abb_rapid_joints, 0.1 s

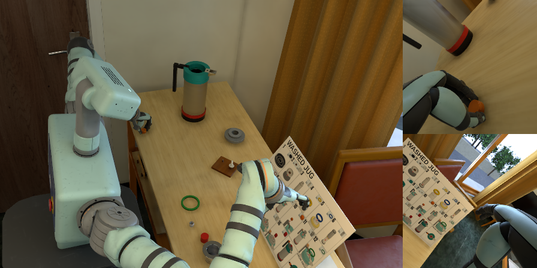R joints 79 84 -36 113 116 -108 82, 494 -288 395, 0 1 -100, 100 0 0, 81, tips 13 -26 94, 18 105 94, 3 106 95. L joints 19 106 -69 119 12 -43 133, 316 529 14, -1 7 -100, -88 -48 -3, 18, tips 13 -21 104, 18 -51 105, 4 -52 105. Torso joints 227. Base. Camera 17 -883 1290, 28 69 -67, 95 -31 7
T_ROB_R: MoveAbsJ [78.8,84.0,-35.6,112.9,116.3,-108.3,82.5], vmax, fine, tool0;
T_ROB_R: g_MoveTo 80.6;
T_ROB_R: Set_thumb [12.7,-26.4,93.8];
T_ROB_R: Set_index [18.0,105.3,94.0];
T_ROB_R: Set_middle [3.5,105.7,94.8];
T_ROB_L: MoveAbsJ [18.9,105.6,-68.9,118.8,12.1,-43.3,132.9], vmax, fine, tool0;
T_ROB_L: g_MoveTo 17.8;
T_ROB_L: Set_thumb [13.0,-21.0,104.4];
T_ROB_L: Set_index [17.9,-51.2,105.3];
T_ROB_L: Set_middle [3.5,-51.6,105.2];
Set_torso [226.9];
Set_base [0.0,0.0,0.0];

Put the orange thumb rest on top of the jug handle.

T_ROB_R: Set_thumb [12.8,-26.6,93.7];
T_ROB_R: Set_index [18.0,105.7,93.9];
T_ROB_R: Set_middle [3.4,106.3,95.3];
T_ROB_L: g_MoveTo 2.1;
T_ROB_L: Set_thumb [13.9,-32.0,101.6];
T_ROB_L: Set_index [17.0,-44.3,102.8];
T_ROB_L: Set_middle [3.6,-48.6,103.5];
Set_base [0.0,-0.1,0.0];
